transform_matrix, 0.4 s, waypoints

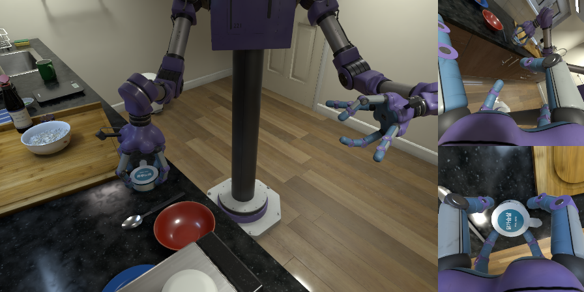R 668 -396 44, 7 -10 -99, -85 52 -12, 99, tips 0 -61 178, 58 0 178, 0 58 178, -58 0 178. L 669 206 189, 8 -96 -27, 2 -27 96, 60, tips 0 40 179, 144 0 160, 0 -39 179, -144 0 159. Camera 1368 -166 644, -81 1 -58, 3 100 -2
right matrix: -0.530 -0.845 0.072 0.668 -0.846 0.522 -0.104 -0.396 0.051 -0.116 -0.992 0.044; gripper: 0.099; thumb: 0.000 -0.061 0.178; index: 0.058 0.000 0.178; middle: 0.000 0.058 0.178; ring: -0.058 0.000 0.178
left matrix: 0.996 0.025 0.082 0.669 0.086 -0.274 -0.958 0.206 -0.001 0.961 -0.275 0.189; gripper: 0.060; thumb: 0.000 0.040 0.179; index: 0.144 0.000 0.160; middle: 0.000 -0.039 0.179; ring: -0.144 0.000 0.159

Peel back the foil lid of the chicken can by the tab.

right matrix: -0.529 -0.846 0.072 0.668 -0.847 0.521 -0.104 -0.395 0.050 -0.116 -0.992 0.031; gripper: 0.106; thumb: 0.000 -0.063 0.179; index: 0.063 0.000 0.179; middle: 0.000 0.063 0.179; ring: -0.063 0.000 0.179
left matrix: 0.996 0.025 0.082 0.670 0.086 -0.274 -0.958 0.206 -0.001 0.961 -0.275 0.189; index: 0.146 0.000 0.157; middle: 0.000 -0.040 0.178; ring: -0.146 0.000 0.157
